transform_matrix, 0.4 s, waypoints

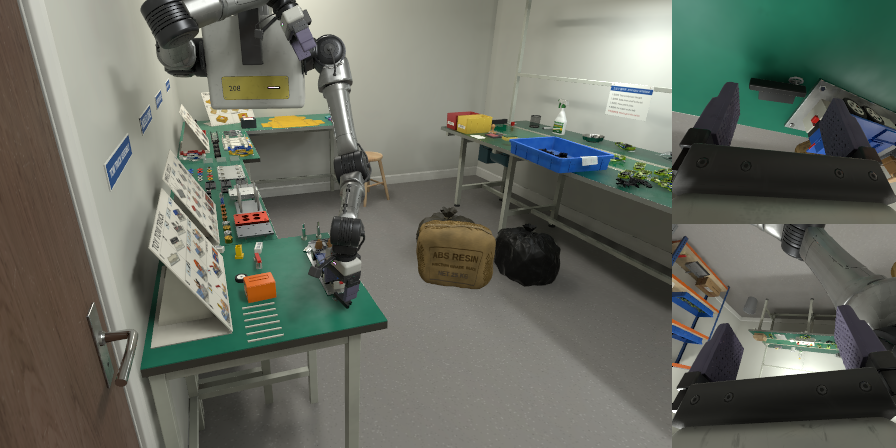R 207 166 647, 16 43 -89, -95 -16 -25, 94. L 515 244 60, -13 -8 -99, -84 -53 15, 82. Base. Camera 1505 200 674, -92 3 -40, 4 100 -1
right matrix: 0.252 -0.955 0.159 0.207 -0.889 -0.163 0.428 0.166 -0.382 -0.249 -0.890 0.647; gripper: 0.094
left matrix: 0.532 -0.838 -0.125 0.515 -0.847 -0.526 -0.081 0.244 0.002 0.149 -0.989 0.060; gripper: 0.082
base: 0.000 0.000 0.000

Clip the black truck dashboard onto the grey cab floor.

left matrix: 0.536 -0.833 -0.135 0.514 -0.844 -0.533 -0.058 0.245 -0.024 0.145 -0.989 0.023
